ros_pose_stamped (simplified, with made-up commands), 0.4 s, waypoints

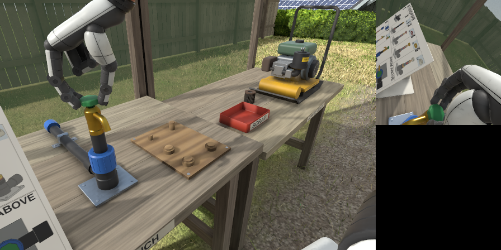R 537 255 250, 1 0 -100, 38 93 0, 30, tips 21 41 176, 34 92 178, 8 93 177, -14 61 80, -31 59 72. Base. Camera 41 266 427, 79 -39 -48, -44 -90 0
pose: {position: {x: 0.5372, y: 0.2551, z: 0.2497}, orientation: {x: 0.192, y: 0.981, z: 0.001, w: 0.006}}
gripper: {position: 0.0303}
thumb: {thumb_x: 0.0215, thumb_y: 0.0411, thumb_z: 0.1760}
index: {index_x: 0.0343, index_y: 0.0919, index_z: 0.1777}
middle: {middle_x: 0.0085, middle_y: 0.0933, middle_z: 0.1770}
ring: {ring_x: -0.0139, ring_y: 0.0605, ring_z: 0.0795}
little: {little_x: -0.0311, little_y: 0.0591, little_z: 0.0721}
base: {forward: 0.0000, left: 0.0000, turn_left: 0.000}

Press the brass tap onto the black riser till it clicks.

pose: {position: {x: 0.5379, y: 0.2554, z: 0.2492}, orientation: {x: 0.191, y: 0.981, z: 0.002, w: 0.009}}
gripper: {position: 0.0157}
thumb: {thumb_x: 0.0265, thumb_y: 0.0842, thumb_z: 0.1585}
index: {index_x: 0.0305, index_y: 0.0685, index_z: 0.1698}
middle: {middle_x: 0.0078, middle_y: 0.0725, middle_z: 0.1684}
ring: {ring_x: -0.0141, ring_y: 0.0608, ring_z: 0.0791}
little: {little_x: -0.0305, little_y: 0.0591, little_z: 0.0721}
base: {forward: -0.0001, left: 0.0000, turn_left: 0.000}
